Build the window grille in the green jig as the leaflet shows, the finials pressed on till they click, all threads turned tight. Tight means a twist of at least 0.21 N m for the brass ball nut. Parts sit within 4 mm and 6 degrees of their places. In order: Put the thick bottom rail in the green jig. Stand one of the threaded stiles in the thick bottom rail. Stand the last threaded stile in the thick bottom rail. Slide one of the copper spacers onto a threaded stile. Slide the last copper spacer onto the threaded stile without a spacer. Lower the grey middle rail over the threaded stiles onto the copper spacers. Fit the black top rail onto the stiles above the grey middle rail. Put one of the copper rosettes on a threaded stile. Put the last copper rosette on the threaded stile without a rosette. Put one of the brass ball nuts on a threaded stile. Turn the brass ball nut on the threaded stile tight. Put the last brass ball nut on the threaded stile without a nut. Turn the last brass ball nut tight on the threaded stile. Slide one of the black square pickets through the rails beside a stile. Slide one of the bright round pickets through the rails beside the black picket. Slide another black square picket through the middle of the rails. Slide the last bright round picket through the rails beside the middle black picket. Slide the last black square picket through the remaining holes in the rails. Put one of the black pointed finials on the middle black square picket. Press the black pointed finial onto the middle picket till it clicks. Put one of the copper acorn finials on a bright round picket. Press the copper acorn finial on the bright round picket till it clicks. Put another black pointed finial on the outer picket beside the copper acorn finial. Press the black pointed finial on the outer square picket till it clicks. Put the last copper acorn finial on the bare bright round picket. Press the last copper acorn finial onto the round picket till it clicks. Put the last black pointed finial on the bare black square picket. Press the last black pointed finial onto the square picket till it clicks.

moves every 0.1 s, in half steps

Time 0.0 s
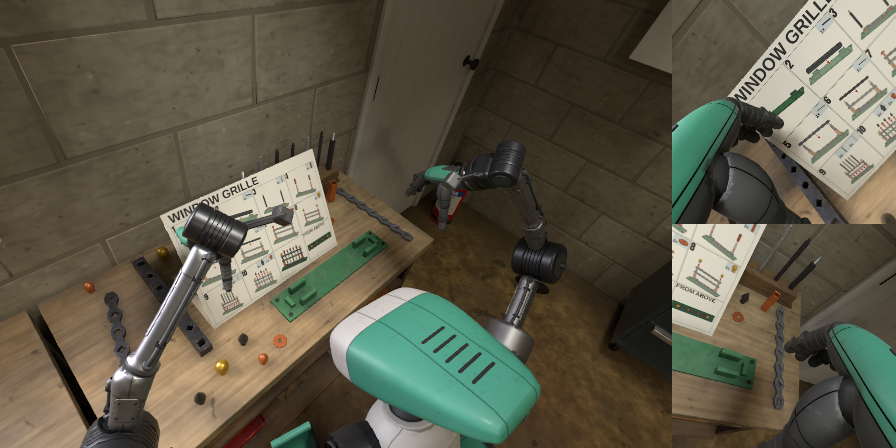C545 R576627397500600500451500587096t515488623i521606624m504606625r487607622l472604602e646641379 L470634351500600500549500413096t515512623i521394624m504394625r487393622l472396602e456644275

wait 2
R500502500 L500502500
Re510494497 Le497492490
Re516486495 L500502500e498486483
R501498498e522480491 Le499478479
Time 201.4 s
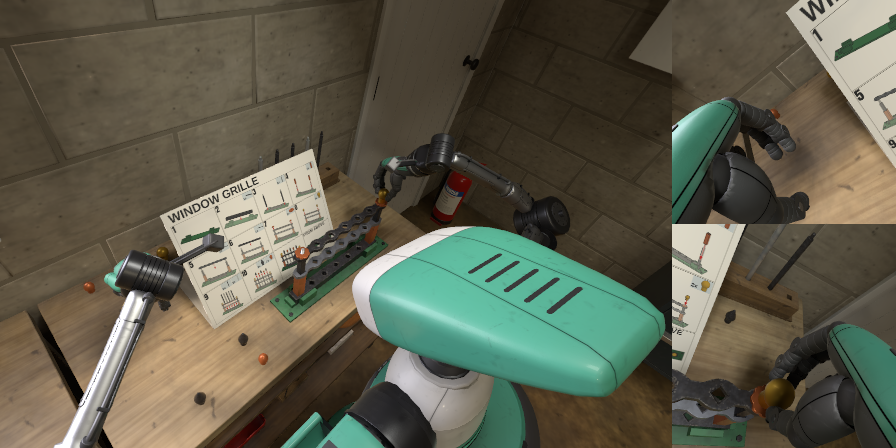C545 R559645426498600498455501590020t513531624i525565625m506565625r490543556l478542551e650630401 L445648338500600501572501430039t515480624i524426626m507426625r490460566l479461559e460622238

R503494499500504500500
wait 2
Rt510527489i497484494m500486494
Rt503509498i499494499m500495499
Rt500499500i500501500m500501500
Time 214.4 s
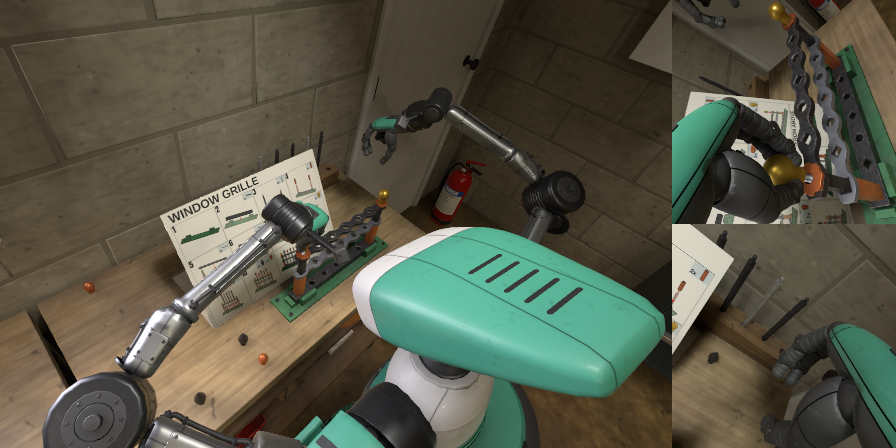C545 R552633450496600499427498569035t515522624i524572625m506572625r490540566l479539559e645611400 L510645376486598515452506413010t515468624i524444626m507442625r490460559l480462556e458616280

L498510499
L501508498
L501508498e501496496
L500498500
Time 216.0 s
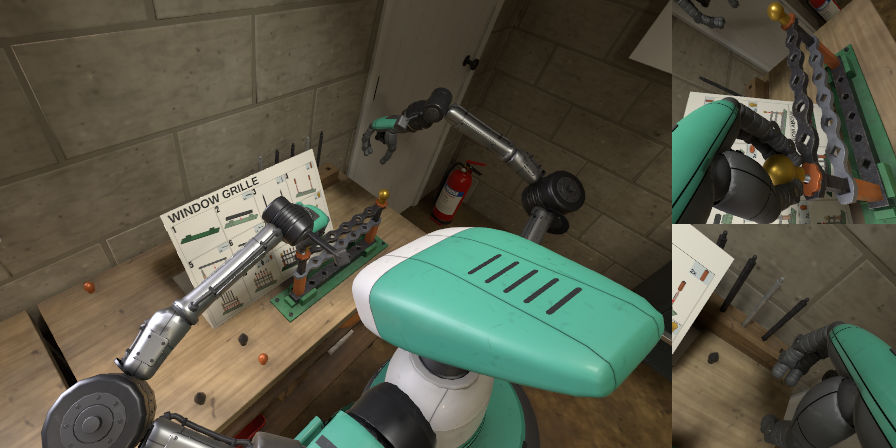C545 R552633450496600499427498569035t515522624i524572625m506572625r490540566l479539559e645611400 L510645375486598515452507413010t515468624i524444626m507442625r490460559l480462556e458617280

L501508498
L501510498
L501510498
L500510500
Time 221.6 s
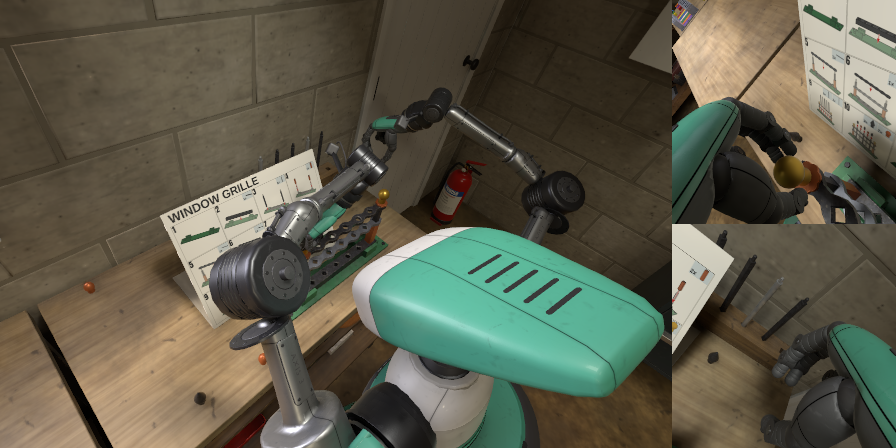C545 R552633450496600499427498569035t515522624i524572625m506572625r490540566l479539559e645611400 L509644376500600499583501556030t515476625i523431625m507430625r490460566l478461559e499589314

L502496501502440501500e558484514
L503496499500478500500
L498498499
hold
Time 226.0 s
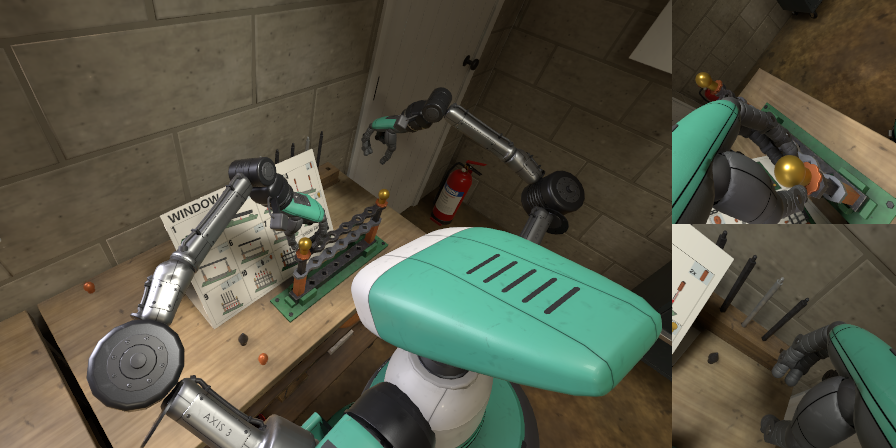C545 R552633450496600499427498569035t515522624i524572625m506572625r490540566l479539559e645611400 L510644376500600498412499453027t516474624i524432625m506432626r489457556l478458551e464607289

L501500498502390501500m500499500r500500501e514424418
L501502498502390501500
L501500498499390502500
L501500498499390502500l500500501e594386471
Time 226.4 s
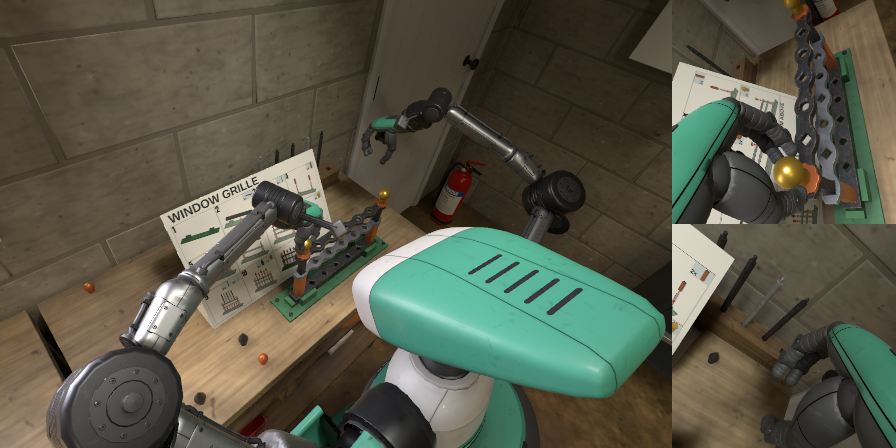C545 R552633450496600499427498569035t515522624i524572625m506572625r490540566l479539559e645611400 L510644375500600498472499404028t516475624i524432625m506431626r490457557l478458551e471590276

L501502498499390502500r500501501e608396493
L499502497499392504500t499501500i500499500r500502504l500500503e587432517
L498502499498392503500r500500504l500500503e554472546
L496500502499390504500r500500503l500500503e533496570
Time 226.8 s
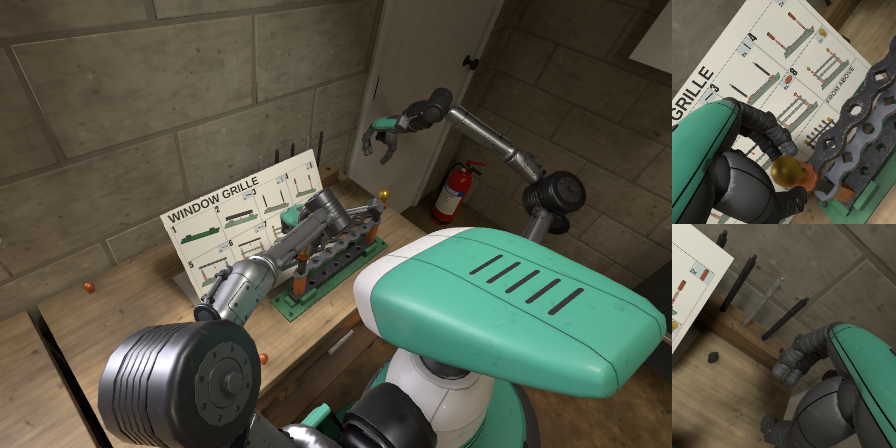C545 R552633450496600499427498569035t515522624i524572625m506572625r490540566l479539559e645611400 L511644375501600499548498412029t515475624i524431625m506431626r490459560l478459554e487575278

L496500502498386503500m500500499r500500502e519516590
L499498502498386503500r500501503l500500501e512534602
L500500500498388503500r500502503l501502503e518542603
L498502499498388503500r500501503l501502503
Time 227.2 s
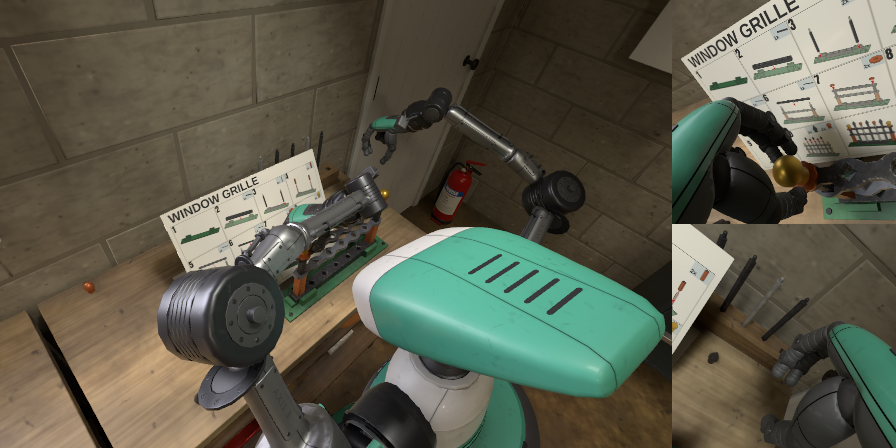C545 R552633450496600499427498569035t515522624i524572625m506572625r490540566l479539559e645611400 L510644376501600500596499473030t515475624i524431625m506431625r490459563l478459556e491581297

L500500500498388503500e542536585
L500498500496388502500e525554584
L498502499497388501500r500500501l500500501e539536567
L497502498497392501500e572502543
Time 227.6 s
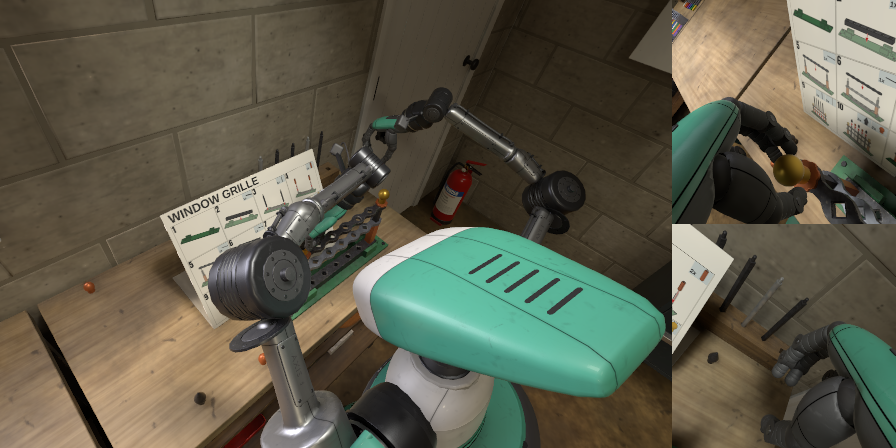C545 R552633450496600499427498569035t515522624i524572625m506572625r490540566l479539559e645611400 L510644376501600499586500551030t515475624i524431625m506430625r490460565l478460558e498589313

L500498500499428502500e563490521
hold
L498498499500496500500
hold
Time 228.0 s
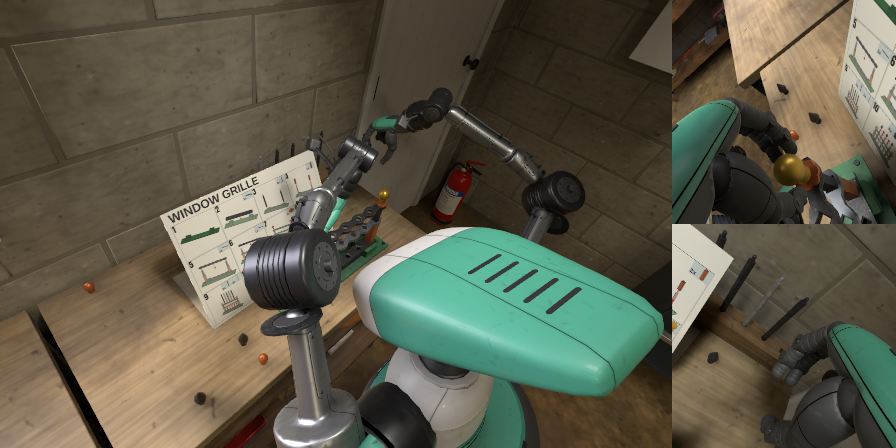C545 R552633450496600499427498569035t515522624i524572625m506572625r490540566l479539559e645611400 L510643376500600499565500576030t515475624i524431625m506430625r490460566l478460559e506587316

L498500499
hold
L501500498500520500500t500495500i499505500m500504500e484500494
L502500497498562499500e448510484
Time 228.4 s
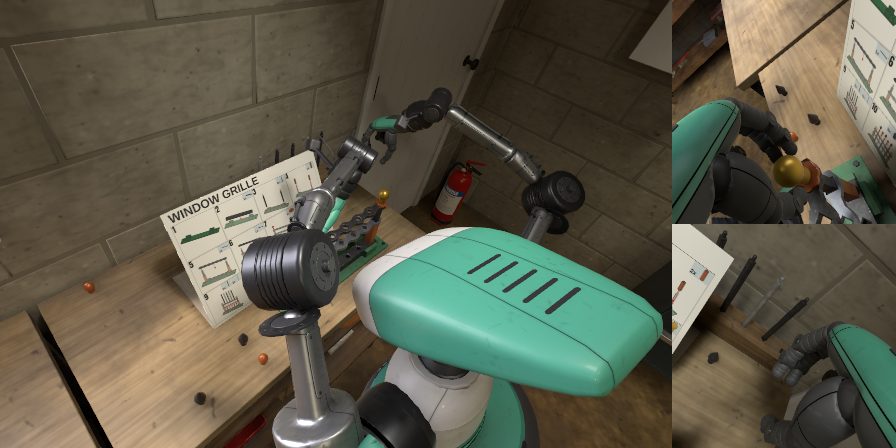C545 R552633450496600499427498569035t515522624i524572625m506572625r490540566l479539559e645611400 L510644376500600499569501572028t515475624i524432625m506431625r490460566l478460559e505587315

L501500496498596499500m500504500e420518473
L499498497501610498500t500495498i500502499m500501499e433496453
L500496500503612499500t501486496i499507498m500505498r500499498l501500498
L502496497503610499500t501478492i499510496m500508496r500500497e443484431
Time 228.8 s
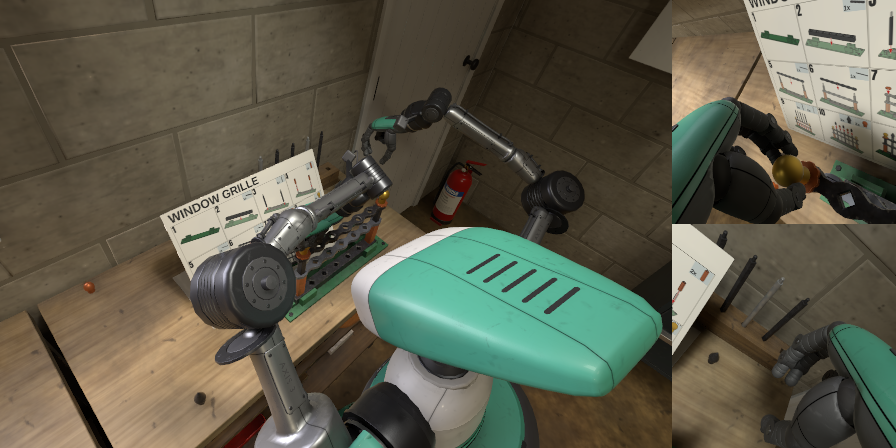C545 R552633450496600499427498569035t515522624i524572625m506572625r490540566l479539559e645611400 L510644376500600499600500507022t516471624i524434625m506434625r490460565l478460559e491588307

L502496497501610498500t501478492i498511496m500510496l501499497
L499496497501610498500t501478492i498512496m499512496r500500497
L498494499501610498500r500500497l501500498
L499494497501610498500l500500498
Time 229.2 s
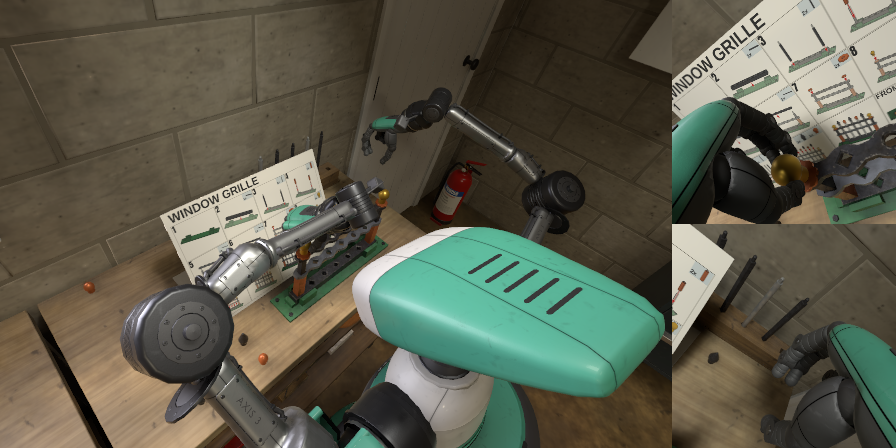C545 R552633450496600499427498569035t515522624i524572625m506572625r490540566l479539559e645611400 L510645375500600498574499433019t516469624i523435625m505435625r490460562l479460555e476592292

L499494497501610498500t500479493i499512497m500510496r500500497l500500498
L499494497501610498500t500480493i499511497m501509496l500500498e440566446
L500494500501610498500t499482494i499510498m501508497r500499497l500499498
L499494502502610497500t499484495i499508498m500507497l500499498
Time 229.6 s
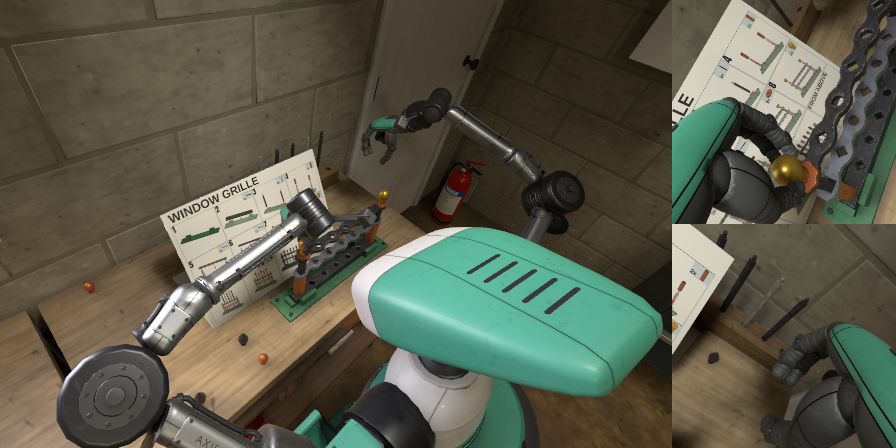C545 R552633450496600499427498569035t515522624i524572625m506572625r490540566l479539559e645611400 L510645375499600498504498400019t516469624i524435625m506435625r490460559l479459553e463605282

L499494502502612497500t499486496r500499498
L497496501501612498500t499488496i499506498m500505498r500499499l500499499e487564527
L500496500501610498500t499490497i499505498r500499499
L502496501499610497500t498491497m500504498r500499499
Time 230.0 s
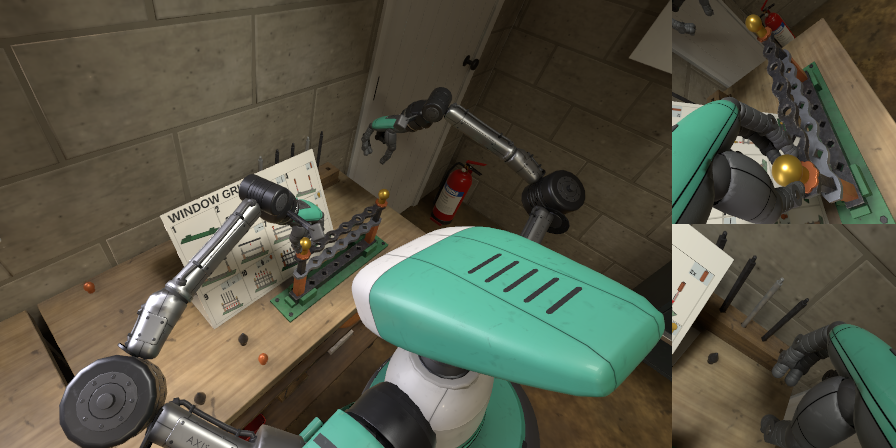C545 R552633450496600499427498569035t515522624i524572625m506572625r490540566l479539559e645610400 L509645375499600499431499427020t516470624i524435625m506434625r490458557l478458551e459619287

L502496501499612497500t498490497m500505498r500499499e527534583
L503496499501614498500t499487496i499507498m500506497
L503496499500614500500t500482495i499509498m500509497e553498590
L506494499500612500500t500481494
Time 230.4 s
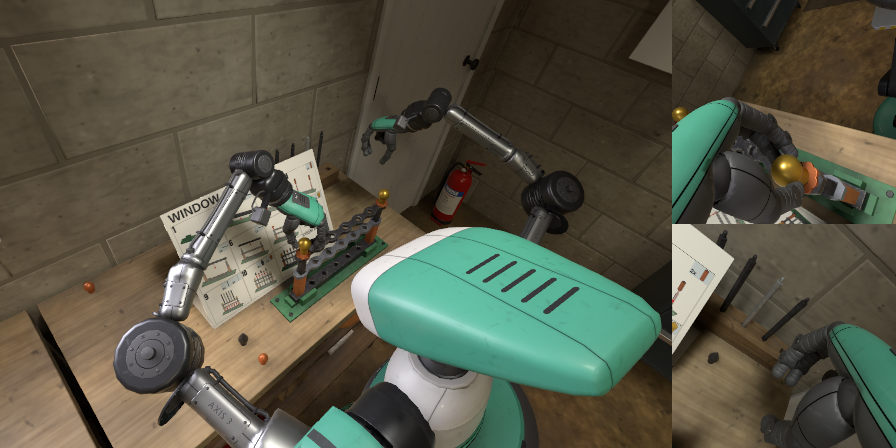C545 R552633450496600499427498569035t515522624i524572625m506572625r490540566l479539559e645611400 L509645376500600500400500499020t515470624i524435625m506435625r490458556l478458551e466624304

L506494499499602502500t500480493i499511497m500510496e568478579
L506496499497582501500t500483494i498510497m500510496e560464557
L504496498499568502500t499486496i499508498m500507498e552442534
Re500502500 L504496498499560502500t499489497i499506498m500506498e559410520
